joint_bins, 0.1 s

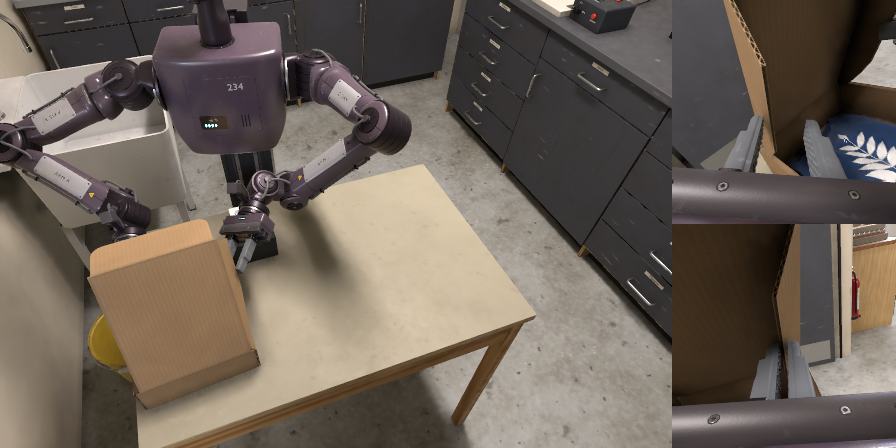R joints 50 68 -87 127 43 -41 57, 565 -187 1003, 99 14 -11, 13 -99 -8, 6. L joints 100 25 -144 128 68 -69 39, 501 9 993, 92 -33 -20, -38 -83 -40, 37. Torso joints 681. Base. Camera 1094 166 1759, -67 7 -74, 11 99 0

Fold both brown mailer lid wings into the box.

128 128 128 128 128 128 128 18 128 128 128 128 128 128 128 85 128 128 128 128
